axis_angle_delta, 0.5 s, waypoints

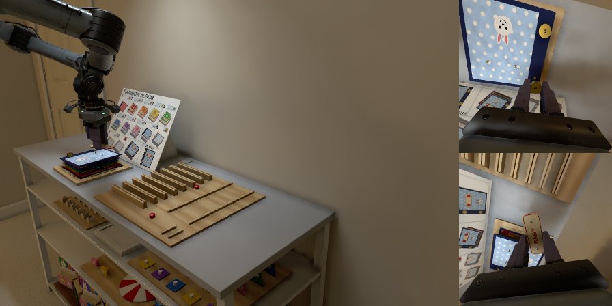R 382 -150 151, 0 0 -100, -87 -50 0, 30. L 455 73 113, 0 0 -100, 0 100 0, 23. Base. Camera -175 -1346 555, 67 66 -34, 70 -71 -1

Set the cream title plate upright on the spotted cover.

right position: 0.0 0.0 0.0; gripper: 2.7
left position: 0.1 -0.1 -0.8; rotation: -0.48 -0.07 -0.87 0.1; gripper: 1.9
base: 0.0 0.0 0.0
